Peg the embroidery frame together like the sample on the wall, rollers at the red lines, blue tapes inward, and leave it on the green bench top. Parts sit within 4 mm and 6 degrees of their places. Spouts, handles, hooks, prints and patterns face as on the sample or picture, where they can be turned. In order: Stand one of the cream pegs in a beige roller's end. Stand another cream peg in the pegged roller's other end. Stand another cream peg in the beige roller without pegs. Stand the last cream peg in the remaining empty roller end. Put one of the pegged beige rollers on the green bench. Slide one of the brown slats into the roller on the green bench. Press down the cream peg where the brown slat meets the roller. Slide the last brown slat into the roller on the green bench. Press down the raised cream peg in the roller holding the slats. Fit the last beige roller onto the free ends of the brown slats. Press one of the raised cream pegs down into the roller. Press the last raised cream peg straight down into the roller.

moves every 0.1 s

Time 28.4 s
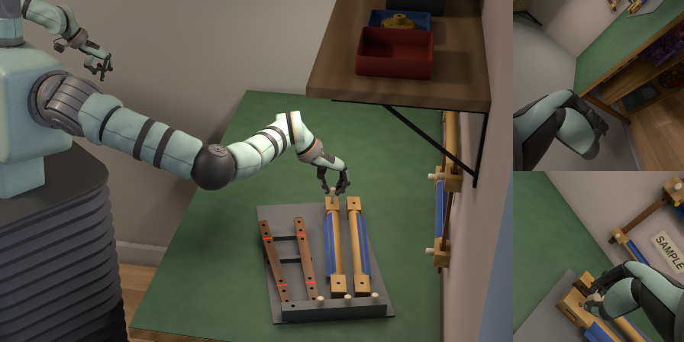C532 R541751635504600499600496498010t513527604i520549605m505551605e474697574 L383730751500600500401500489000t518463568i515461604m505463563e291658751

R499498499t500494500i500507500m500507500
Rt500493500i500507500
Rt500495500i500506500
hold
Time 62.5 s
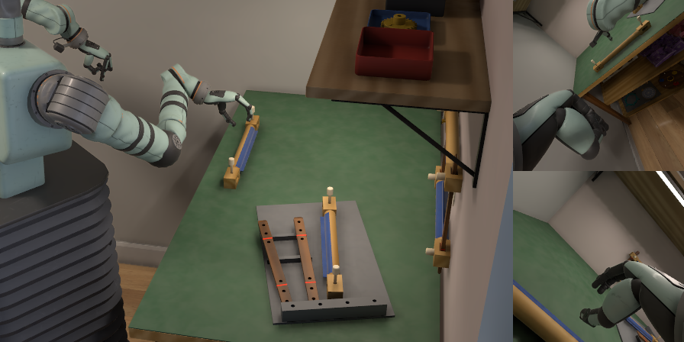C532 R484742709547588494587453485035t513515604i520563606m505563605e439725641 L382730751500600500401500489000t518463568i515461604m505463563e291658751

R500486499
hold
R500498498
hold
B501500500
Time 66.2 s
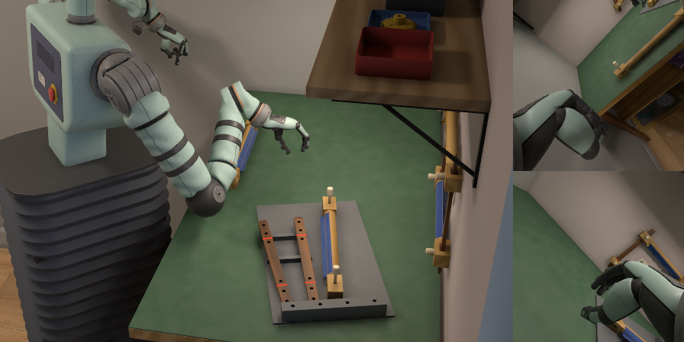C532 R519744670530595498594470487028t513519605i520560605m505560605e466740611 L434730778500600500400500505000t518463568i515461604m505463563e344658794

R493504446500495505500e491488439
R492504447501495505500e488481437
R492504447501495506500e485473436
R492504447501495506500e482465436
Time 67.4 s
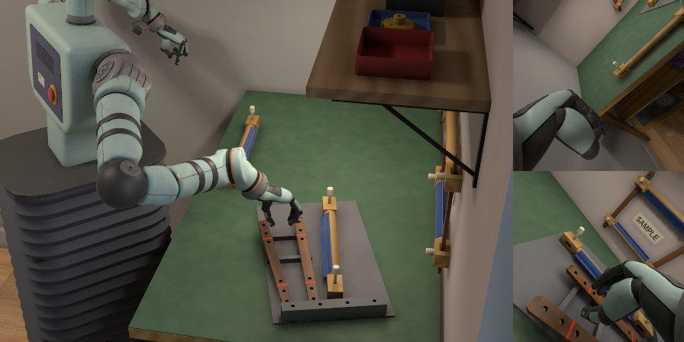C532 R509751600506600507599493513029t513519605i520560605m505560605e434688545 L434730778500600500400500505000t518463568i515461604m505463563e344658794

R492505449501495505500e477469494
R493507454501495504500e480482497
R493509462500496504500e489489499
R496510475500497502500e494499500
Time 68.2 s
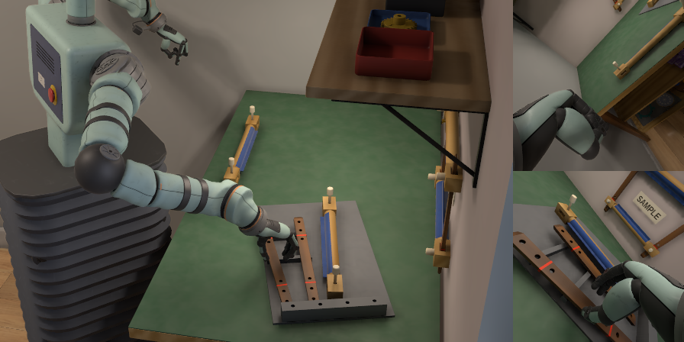C532 R507757579499600509598499520029t513519605i520560605m505560605e426678543 L434730778500600500400500505000t518463568i515461604m505463563e344658794

hold
L500499499
R499502501 L503500493500502499500
R499506501 L507502485499504499500
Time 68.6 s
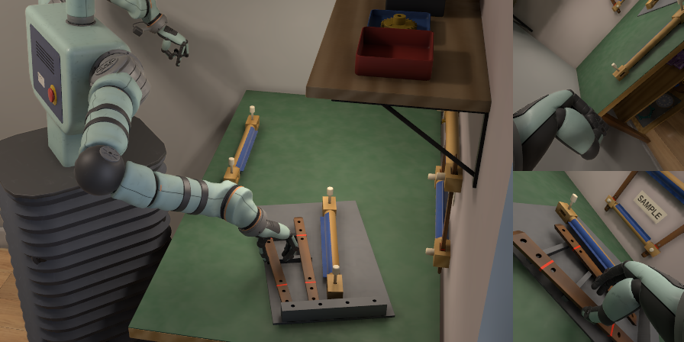C532 R506758580499600508598500520029t513519605i520560605m505560605e426679543 L435731776501600500400501507000t518463568i515461604m505463563e345659794

R499509501 L512504473499507498500
R499511501t500504500i500498500m500498500 L518507462499510497500
R499509500t500506500i500492500m500492500 L521508457498512497500
R500504500t500506500i500489500m500490500 L522508455498512496500
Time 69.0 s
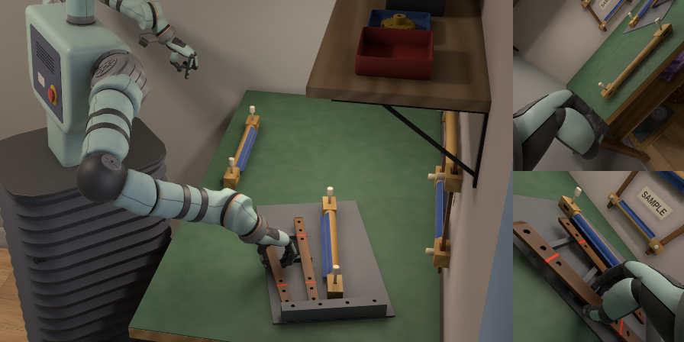C532 R506763580499600509598499520021t513522605i520556605m505556605e426684543 L444734759504600497403505523000t518463568i515461604m505463563e355669798

R500501500t500506500i500495500m500496500 L522509454498512496500
Rt500504499i500499500 L521509454498512496500
Rt501514496i499497498m500497498 L521508455498512496500
Rt502521493i499492497m499493497 L522508455498512496500
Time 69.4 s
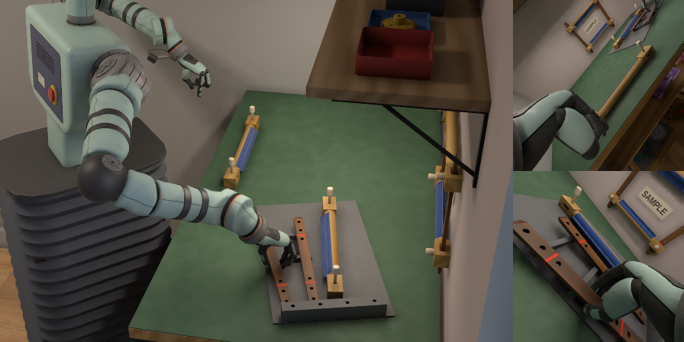C532 R506763580499600508598499520018t513524605i520554605m506554605e426684543 L455739739509599493409511540000t518463568i515461604m505463563e372684799

R499497500t502522492i499490497m499491496 L522508454498512496500
R499493500t502522492i499489497m499489496 L522508454498512496500
R499484500e496493499 L522508455498513496500
R499476501500499500500i498488496e493496500 L521508455497513496500
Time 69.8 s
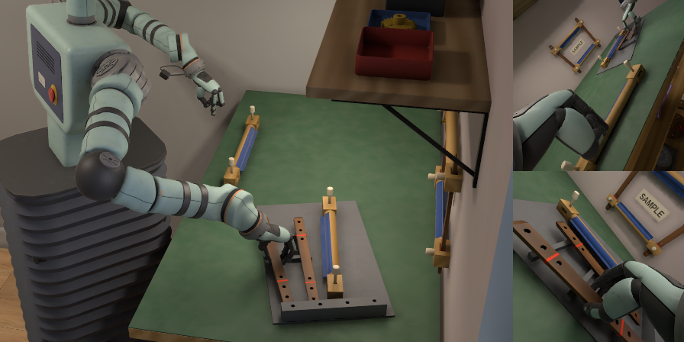C532 R507758580499600508598500520017t513525604i520554605m505554605e425682543 L466743718512599488419517557000t518463568i515461604m505463563e391697793

R500472506500498500500e492499500 L521509455497512496500
R501473513500495500500e497504501 L521509455498512496500
R503479524499490500500e504511501 L521509456498512496500
R506486535499486499500e513517502 L521510458498511496500e520507485
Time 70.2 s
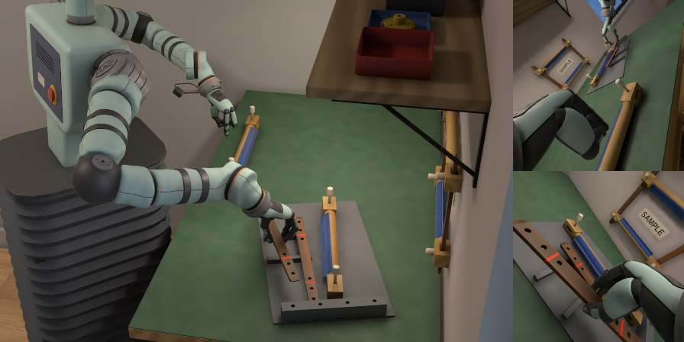C532 R508749588498600507595500531017t513525604i520554605m505554605e424684543 L476748698515597483432523570000t518463568i515461604m505463563e408704782

R508491541499483499500e524511502 L518513465498510497500e528507474
R508493544499482499500 L513517473499507498500e521508478
R507493546500482499500 L507517485499504498500e510510486
R507492547500481499500 L502511496
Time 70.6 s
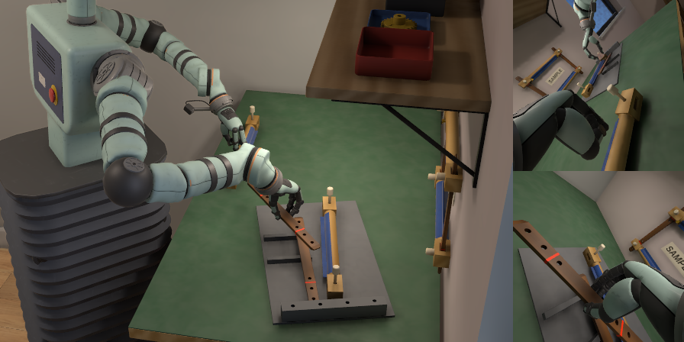C532 R511747605498600505585499553017t513525604i520554605m505554605e437686545 L481755688516597480440526576000t518463568i515461604m505463563e417707773

R507493546499481499500 L499506500
R507492545500482499500
R508493545500482499500 L499499501
R508493545500481499500e543497518
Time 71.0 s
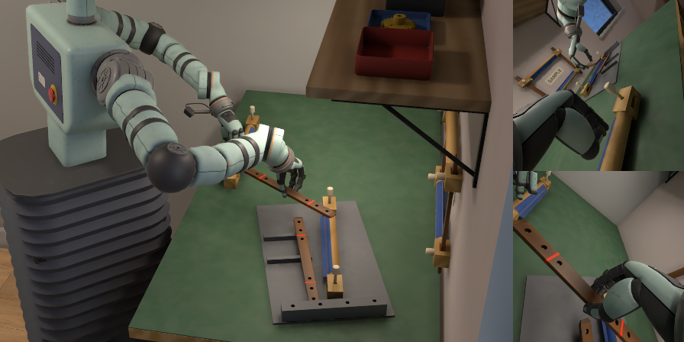C532 R515745625498600503566499575017t513525604i520554605m505554605e457683550 L481757688516597480440526576000t518463568i515461604m505463563e417708772

R508493545500481499500e540506521
R508493545500482499500e537514523
R508493545500482499500e535523527
R508493545500482499500e533527531 L498499500
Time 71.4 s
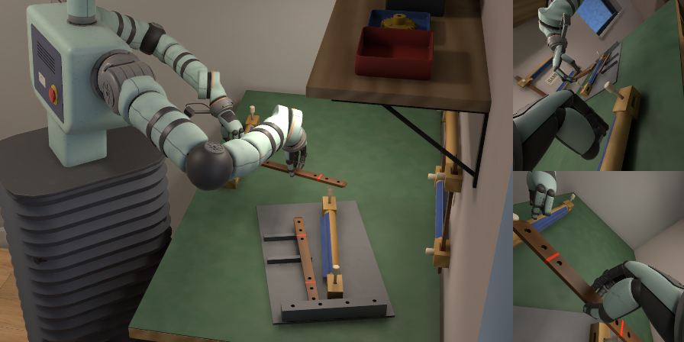C532 R519742647498600501539500592017t513525604i520554605m505554605e473688561 L481757688516597480440526576000t518463568i515461604m505463563e417709772

R507495544500482499500 L498502500
R506499540500484499500 L499504500
R504510530500488499500 L499504500
R502522519500493499500 L498504500
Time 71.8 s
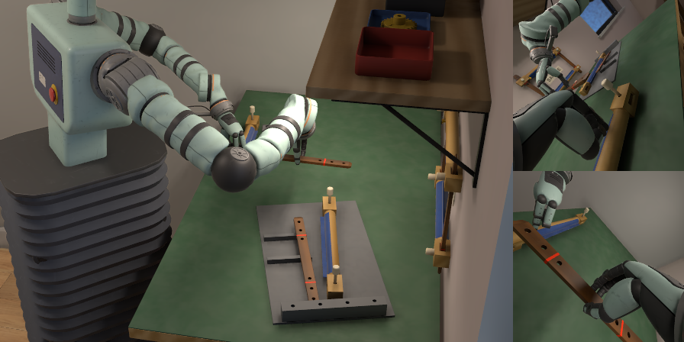C532 R522746663499600500518500598017t513525604i520554605m505554605e484699575 L481759688516597479440526576000t518463568i515461604m505463563e416709771

R500533508500497499500 L498502500
R499538502
R499533500
R498525500 L499499500
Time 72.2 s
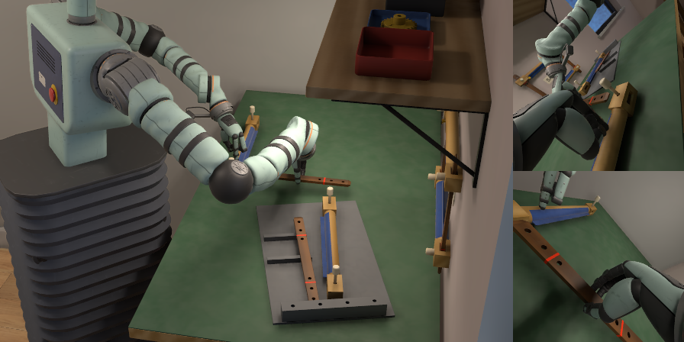C532 R522760664499600500517500599017t513525604i520554605m505554605e483708579 L481760688516597480440526576000t518463568i515461604m505463563e416710771

R498514500
R499505500
hold
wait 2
Li500498501
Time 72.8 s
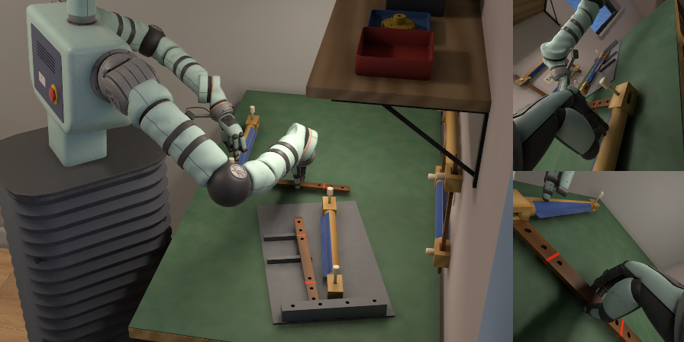C532 R522764664500600500517500599017t513525604i520554605m505554605e481711580 L481760688516597480440526576000t518463568i515461604m505463563e416710771

hold
R499498502
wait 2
R498498500
hold
Li499500500
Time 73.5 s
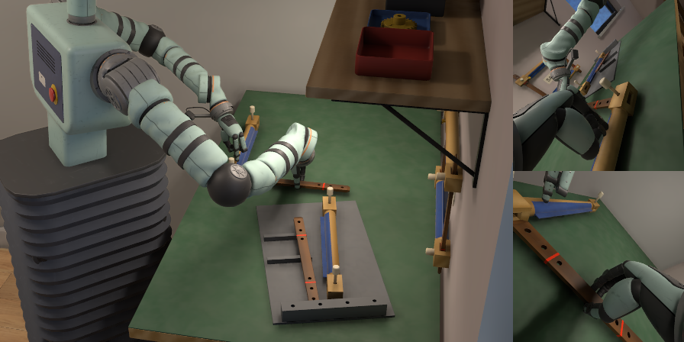C532 R522764664500600500517500599017t513525604i520554605m505554605e482711580 L481760688516597480440526576000t518463568i515459605m505463563e416710771

R498498500500499500500
hold
R496498500 L499500500
R493498501
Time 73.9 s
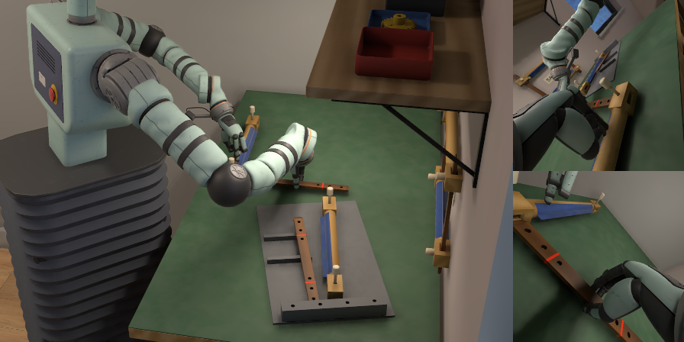C532 R521764664500600500516500599017t513525604i520554605m505554605e481711580 L482760688516597479440526576000t518463568i514459605m505463563e416710771

R491499502
R490499502
R490498502
R492498501
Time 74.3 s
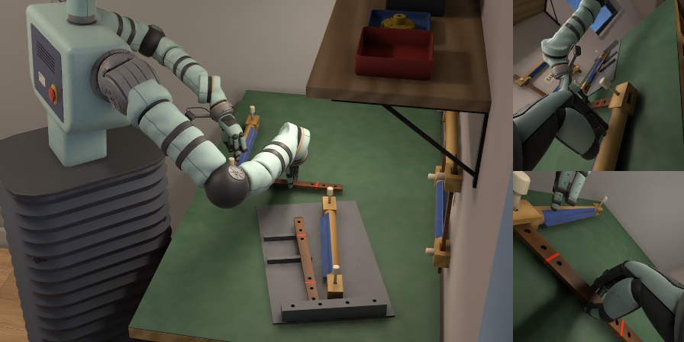C532 R517764665500600500516500599017t513525604i520554605m505554605e480711579 L481760688516597479440526576000t518463568i514459605m505463563e416710771

R495498501t501521492m500489495
Li500501500
hold
hold
R497499501
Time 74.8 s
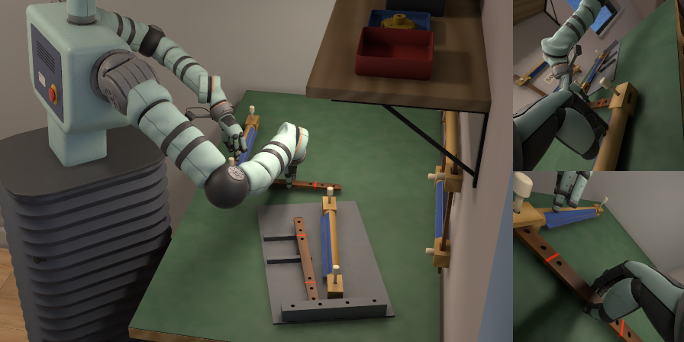C532 R516764665500600500516500599017t512524604i520554605m506554605e480711578 L482760688516596479440526576000t518463568i514460605m505463563e416710771

R493499501
R488498502
R484498503
R483499503e494506498 L498499501
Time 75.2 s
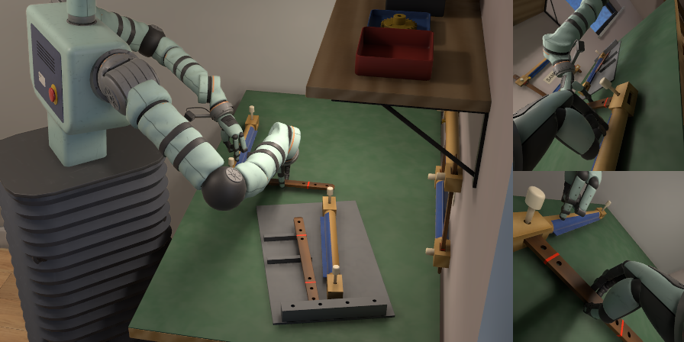C532 R511764666500600500516500599017t512524604i520554605m506554605e479712577 L481760688516597479440526576000t518463568i514460605m505463563e416710771

R482498504 L498496501
R483498504 L499489500
R485498503500500501500 L499481500
R490499501 L498481500
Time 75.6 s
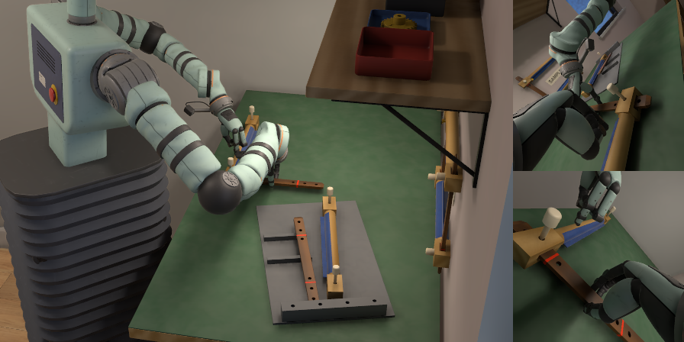C532 R505764667499600500516500599017t512524604i520554605m506554605e477713576 L481755688516597480440526576000t518463568i514460605m505463563e417708772

R494499501 L498485500
L499491500
hold
R499498500
hold
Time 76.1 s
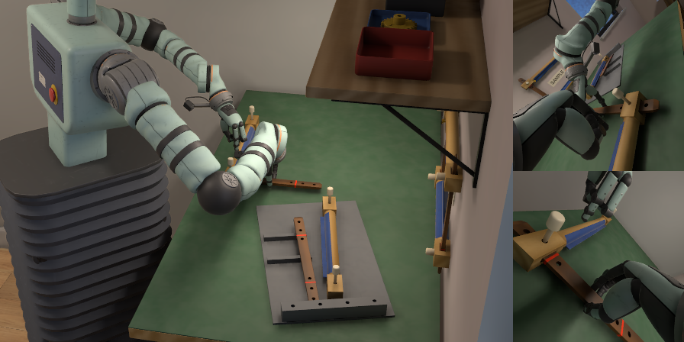C532 R504764667499600500516500599017t512524604i520554605m506554605e477714576 L481752688516597480440526576000t518463568i514460605m505463563e418706773

hold
R498498500
R497498500
R497498501
R497498501
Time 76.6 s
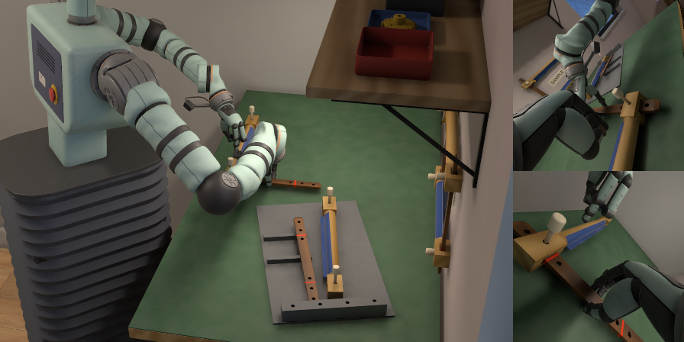C532 R503764667499600500516500599017t512524604i520554605m506554605e476714576 L481752688516597480440526576000t518463568i514460605m505463563e418706773

hold
R498498500500501500500
hold
Rt502521492
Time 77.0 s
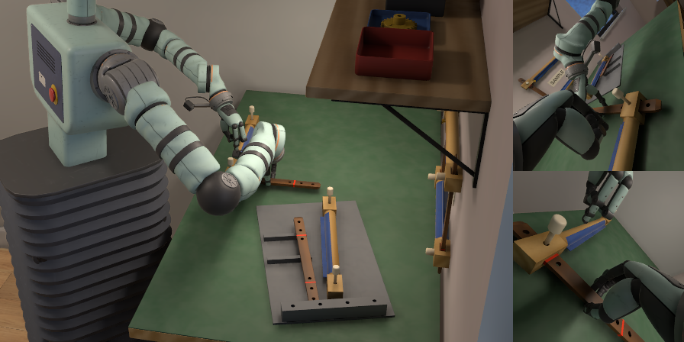C532 R503764667499600500517500598017t512524604i520554605m506554605e476714576 L481752688516597480440526576000t518463568i514460605m505463563e418706773

Rt502516495i499491497m499492496 L499497500
Rt501505499i500497499m500497499 L499492500
Rt500499500i500501500m500501500 L498486498
R499499500t500499500i500502500 L496481491500498500500
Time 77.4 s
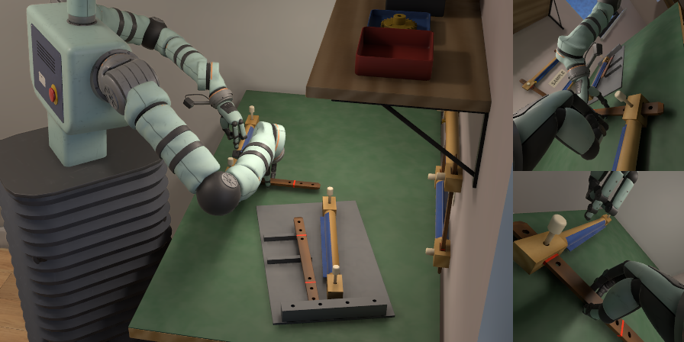C532 R503764667499600500517500598018t513523605i520554605m506554605e476714576 L481750688516597480440526576000t518463568i514460605m505463563e418705773

R499498500t500499500i500502500m500502500 L495479481500495500500
R499495500t500498500i500502500m500502500 L492486471500494500500
R499491500t500496500i500504500m500505500 L491494466500493500500
R499483499 L493498474500494500500
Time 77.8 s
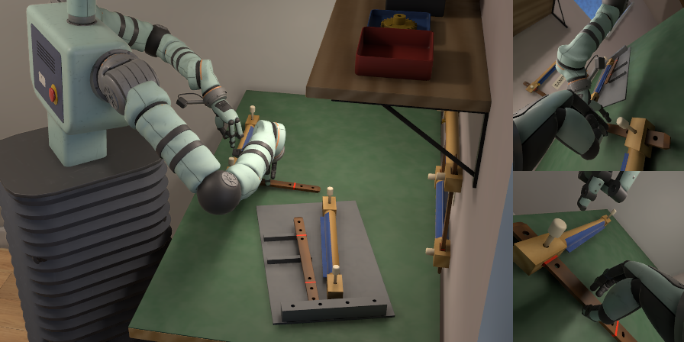C532 R503763667499600500517500598024t513521605i520557605m506557605e477713576 L479744676517597481433526570000t518463568i514460605m505463563e422709766

R500476496500502499500i500503500 L495500486500496499500
R502478487500506500500t500499500 L497500495
R504483476501511501500
R506490467501515501500 L499498500
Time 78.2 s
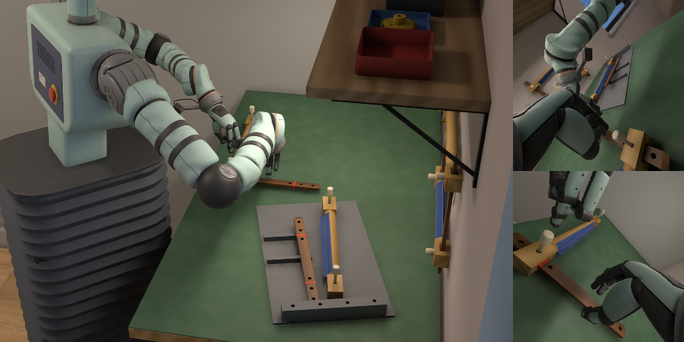C532 R505754661499600501527499596029t512518605i520560605m506561605e476705569 L478744672519597482431526568000t518463568i514460605m505463563e422713762

R507496461501517500500e477483474
R508499459501518500500e475484475
R508499458500518501500e475483477
R509499458500518501500
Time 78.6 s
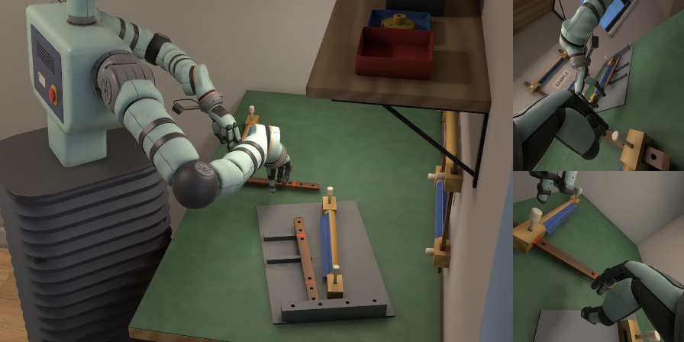C532 R509753643498600503551499586029t512518605i520560605m506561605e465697558 L478744672519597482431526568000t518463568i514460605m505463563e422713762

R509499459500519500500
R508499459500519500500
R508498458501518501500
R508498458501518501500e474496489
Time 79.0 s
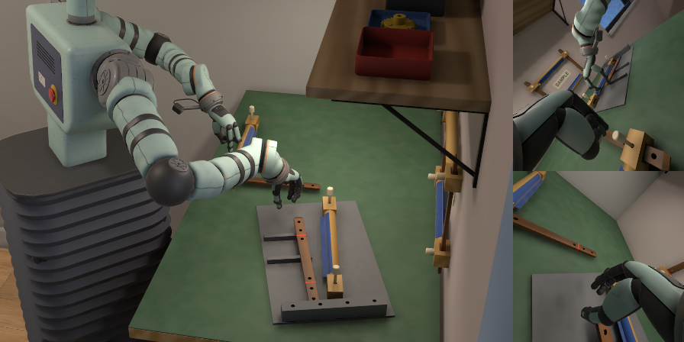C532 R513753625497600505573498568029t512518605i520560605m506561605e454690550 L478744672519597482431526568000t518463568i514460605m505463563e422712762

R508499458500519500500
R508499458500519500500
R508499458500519501500
R509499458500519501500
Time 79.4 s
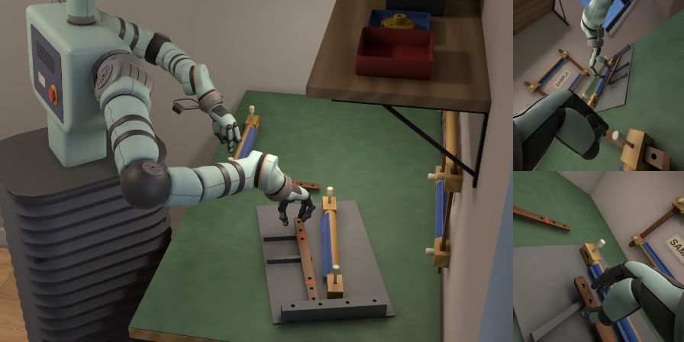C532 R518753606498600507590499544029t512518605i520560605m506561605e444689547 L478744672519597482431526568000t518463568i514460605m505463563e422712762

R508499459501518501500
R508500459501518500500
R507501461500518500500
R505504469500514501500
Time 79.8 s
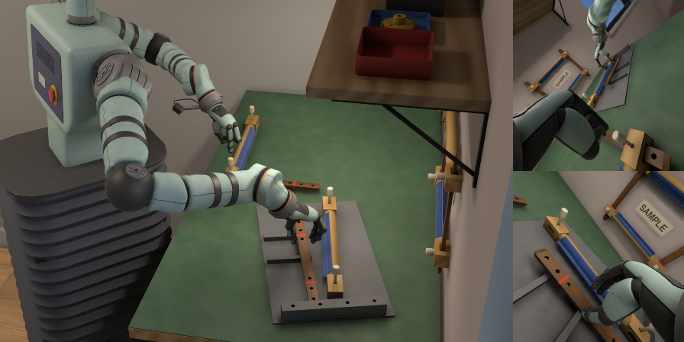C532 R522753590499600509598499521029t512518605i520560605m506561605e437690546 L478744672519597482431526568000t518463568i514460605m505463563e422712762

R503507479500509501500
R502506490499505500500
R500504497
hold
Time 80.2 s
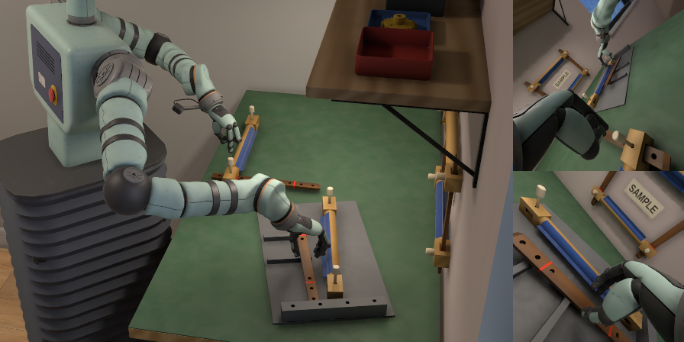C532 R524757582499600509600500509029t512518605i520560605m506561605e436692546 L478744672519597482431526568000t518463568i514460605m505463563e422712762

hold
hold
L498502500
L498505500
